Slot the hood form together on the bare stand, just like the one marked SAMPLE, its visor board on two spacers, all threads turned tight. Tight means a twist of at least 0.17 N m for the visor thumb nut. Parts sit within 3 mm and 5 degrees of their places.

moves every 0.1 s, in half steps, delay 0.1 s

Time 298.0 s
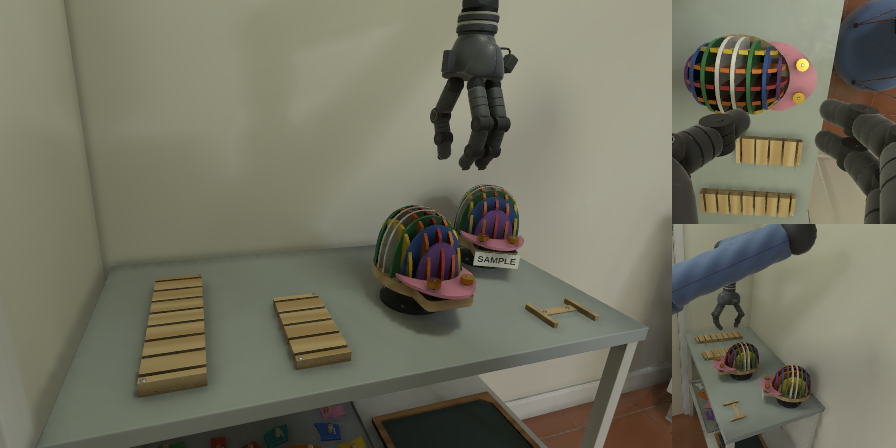C519 R550527421500600500533500406059t500458676i515541678m485540678e643408466

done
